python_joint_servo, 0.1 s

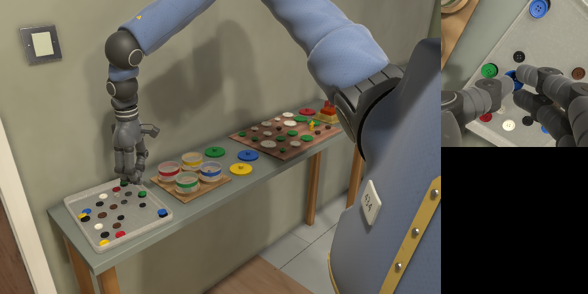R joints -27 127 13 120 -57 18 68, 605 -508 102, 1 -1 -100, 33 94 0, 0, tips 0 -12 177, 15 11 178, -15 10 179. Torso joints 553. Base. Camera 387 376 612, -3 -90 -44, -100 4 -3
arm.servo_j([-0.479, 2.217, 0.227, 2.096, -0.995, 0.307, 1.191])
arm.gripper.move(0.000)
arm.move_thumb(0.000, -0.012, 0.177)
arm.move_index(0.015, 0.011, 0.178)
arm.move_middle(-0.015, 0.010, 0.179)
torso.move(0.553)
base.move(0.000, 0.000, 0.000)

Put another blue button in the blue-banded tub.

arm.servo_j([-0.380, 2.162, 0.181, 2.214, -1.040, 0.276, 1.275])
arm.move_thumb(0.000, -0.007, 0.175)
arm.move_index(0.015, 0.008, 0.177)
arm.move_middle(-0.015, 0.004, 0.177)
